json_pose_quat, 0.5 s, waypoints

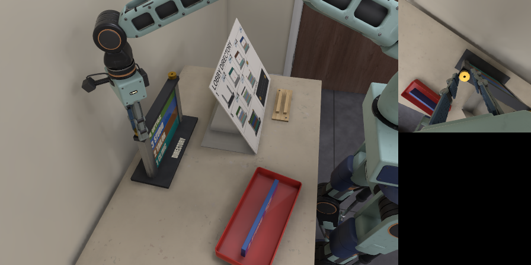R 671 143 228, 0 1 -100, 74 -67 0, 37. Base. Camera 309 646 812, 24 -65 -72, -96 -29 -7
{"arm": {"position": [0.671, 0.143, 0.228], "rotation": [0.002, -0.914, -0.407, -0.002], "gripper": 0.037}, "base": [0.000, 0.000, 0.000]}

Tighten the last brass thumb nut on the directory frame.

{"arm": {"position": [0.671, 0.143, 0.229], "rotation": [0.002, -0.548, -0.836, -0.002]}}
